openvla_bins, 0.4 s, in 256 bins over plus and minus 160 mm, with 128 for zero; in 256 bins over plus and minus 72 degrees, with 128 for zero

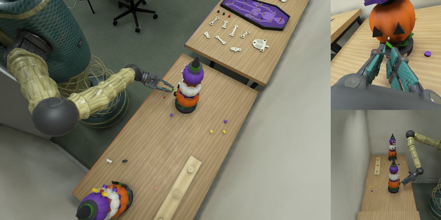R 21 -130 974, 87 33 36, -40 90 16, 15. Base. Camera 947, -1 -38 -92

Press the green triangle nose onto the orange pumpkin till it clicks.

134 131 127 128 128 128 20 128 128 128
